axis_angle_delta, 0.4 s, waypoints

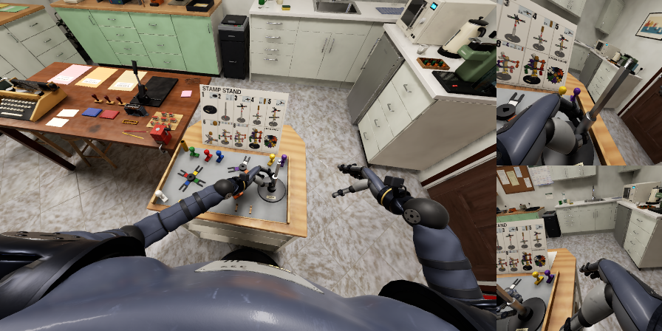R 425 -262 211, 21 63 -75, 95 -31 0, 96, tips 15 -12 123, 21 106 124, 4 106 125, -13 107 122, -28 104 102. L 456 -46 91, 0 -87 -50, -100 1 0, 15, tips 15 -32 124, 24 -62 125, 6 -62 124, -10 -43 56, -22 -42 51. Base. Head 8 57. Camera 119 10 716, 54 8 -84, 14 -99 0

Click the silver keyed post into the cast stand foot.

right position: 0.0 0.0 0.0; thumb: 0.0 0.0 0.0
left position: 0.0 0.0 -0.9; gripper: 0.1; thumb: 0.4 -2.6 -1.1; index: -0.3 1.5 -0.5; middle: 0.0 1.1 -0.5; ring: 0.0 0.1 0.0; little: 0.0 0.0 0.0
base: 0.0 0.0 0.0
